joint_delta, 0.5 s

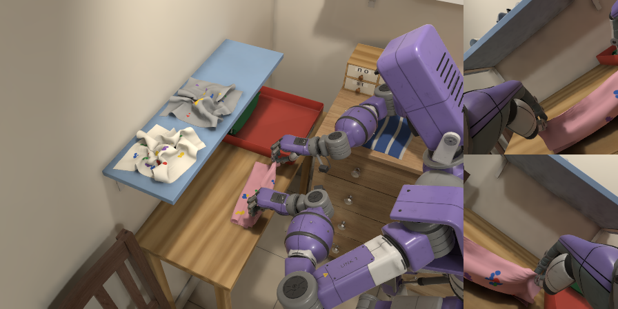R joints 93 38 -84 121 0 -74 82, 561 -38 90, 47 8 -88, 87 13 47, 0, tips 15 44 122, 21 57 125, 4 54 124, -12 52 122. L joints 94 55 -88 133 -2 -86 93, 522 168 89, 46 7 -88, -87 -13 -47, 0, tips 16 -45 122, 21 -57 125, 4 -53 124, -12 -51 121. Torso joints 341. Base. Camera 145 840 1168, 38 -56 -73, -85 -53 -4

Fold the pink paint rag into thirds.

R496485500459507523493500t502515494i499488496m501496499r500500500 L502496508467517530494500t502485493i499513495m500502499r500500500 B500500500
